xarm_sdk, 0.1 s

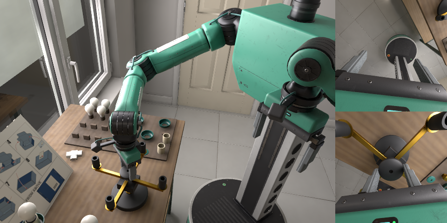R 623 -96 142, 0 1 -100, 0 -100 -1, 56. L 411 254 443, 0 0 -100, 0 -100 0, 110. Base. Camera 850 454 840, -45 -66 -60, -84 54 4
right.set_servo_cartesian([622.8, -96.0, 142.2, -179.7, 0.0, 0.2])
right.set_gripper_position(431)
left.set_servo_cartesian([411.1, 253.8, 442.7, -180.0, 0.1, 0.0])
left.set_gripper_position(850)
base.move(0.0, 0.0, 0.0)

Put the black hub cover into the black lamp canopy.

right.set_servo_cartesian([622.2, -96.3, 132.5, -179.7, 0.0, 0.2])
right.set_gripper_position(393)
left.set_servo_cartesian([411.0, 253.7, 442.8, -180.0, 0.2, 0.0])
base.move(-0.1, -0.1, 0.0)
